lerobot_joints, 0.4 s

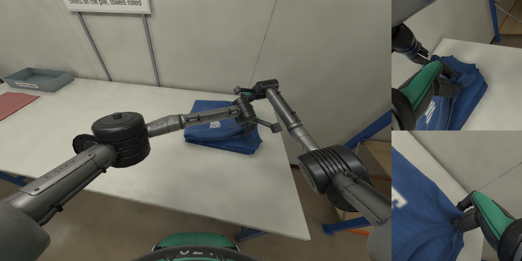R joints 54 19 -26 55 26 -57 9, 709 -248 880, 7 0 -100, 100 3 7, 3, tips 16 30 124, 25 49 125, 7 48 126, -10 43 56, -22 42 51. L joints 75 -8 -88 61 49 -53 38, 514 -223 882, 0 0 -100, -77 64 0, 2, tips 15 -43 123, 16 -61 125, 4 -57 124, -10 -43 56, -22 -42 51. Torso joints 289. Base. Head 0 43. Camera 117 0 1343, 67 0 -74, 0 -100 0
{"right_j1.pos": 54.5, "right_j2.pos": 18.8, "right_j3.pos": -26.2, "right_j4.pos": 54.6, "right_j5.pos": 26.2, "right_j6.pos": -56.8, "right_j7.pos": 8.8, "right_grip.pos": 3, "right_thumb_x.pos": 16.0, "right_thumb_y.pos": 30.4, "right_thumb_z.pos": 124.4, "right_index_x.pos": 24.6, "right_index_y.pos": 49.1, "right_index_z.pos": 125.4, "right_middle_x.pos": 6.8, "right_middle_y.pos": 48.3, "right_middle_z.pos": 126.1, "right_ring_x.pos": -10.3, "right_ring_y.pos": 43.2, "right_ring_z.pos": 56.0, "right_little_x.pos": -22.0, "right_little_y.pos": 41.7, "right_little_z.pos": 51.0, "left_j1.pos": 75.0, "left_j2.pos": -7.9, "left_j3.pos": -87.7, "left_j4.pos": 61.0, "left_j5.pos": 48.9, "left_j6.pos": -53.5, "left_j7.pos": 37.6, "left_grip.pos": 2, "left_thumb_x.pos": 15.1, "left_thumb_y.pos": -42.5, "left_thumb_z.pos": 123.4, "left_index_x.pos": 16.4, "left_index_y.pos": -60.6, "left_index_z.pos": 125.2, "left_middle_x.pos": 3.8, "left_middle_y.pos": -57.4, "left_middle_z.pos": 123.6, "left_ring_x.pos": -10.1, "left_ring_y.pos": -42.6, "left_ring_z.pos": 56.1, "left_little_x.pos": -21.8, "left_little_y.pos": -41.9, "left_little_z.pos": 51.1, "t1.pos": 288.9, "forward.pos": 0.0, "left.pos": 0.0, "turn_left.pos": 0.0, "pan.pos": 0.1, "tilt.pos": 43.1}

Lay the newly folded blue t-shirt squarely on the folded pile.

{"right_j1.pos": 53.9, "right_j2.pos": 18.7, "right_j3.pos": -26.2, "right_j4.pos": 53.6, "right_j5.pos": 26.4, "right_j6.pos": -55.4, "right_j7.pos": 8.2, "right_grip.pos": 0, "right_thumb_x.pos": 20.8, "right_thumb_y.pos": 76.5, "right_thumb_z.pos": 100.2, "right_index_x.pos": 16.4, "right_index_y.pos": 26.6, "right_index_z.pos": 113.2, "right_middle_x.pos": 2.7, "right_middle_y.pos": 26.9, "right_middle_z.pos": 110.8, "right_ring_x.pos": -10.7, "right_ring_y.pos": 42.8, "right_ring_z.pos": 55.5, "right_little_x.pos": -21.3, "right_little_y.pos": 40.9, "right_little_z.pos": 51.7, "left_j1.pos": 74.0, "left_j2.pos": -8.6, "left_j3.pos": -88.2, "left_j4.pos": 59.5, "left_j5.pos": 48.6, "left_j6.pos": -52.2, "left_j7.pos": 36.9, "left_grip.pos": 0, "left_thumb_x.pos": 22.1, "left_thumb_y.pos": -81.7, "left_thumb_z.pos": 99.4, "left_index_x.pos": 19.5, "left_index_y.pos": -38.2, "left_index_z.pos": 116.2, "left_middle_x.pos": 5.0, "left_middle_y.pos": -41.7, "left_middle_z.pos": 115.1, "left_ring_x.pos": -10.5, "left_ring_y.pos": -42.2, "left_ring_z.pos": 56.3, "left_little_x.pos": -21.5, "left_little_y.pos": -41.9, "left_little_z.pos": 51.1, "t1.pos": 288.9, "forward.pos": 0.0, "left.pos": 0.0, "turn_left.pos": 0.0, "pan.pos": -0.1, "tilt.pos": 43.0}
